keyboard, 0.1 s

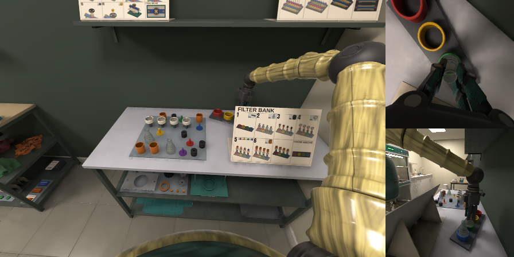R 343 540 835, 0 100 0, 97 0 22, 24. Base. Head -13 40. Camera 644, 0 64 76, 100 0 0

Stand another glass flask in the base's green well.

> r1 z22
